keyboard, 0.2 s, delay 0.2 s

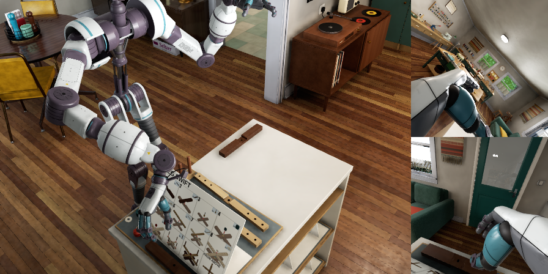R -230 1148 873, 17 91 -37, -68 -16 -71, 54, tips 22 20 153, 34 95 155, 9 94 155. L 219 766 1870, 2 12 -99, -100 3 -2, 119, tips 21 14 152, 30 -130 154, 6 -130 154. Base. Camera 1329, -4 64 77, 100 6 0

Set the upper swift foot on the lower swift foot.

R> d3 f32 s4 i7 j3 x11 thumb 0 12 -1 index 0 -6 -1 middle 0 -5 -1
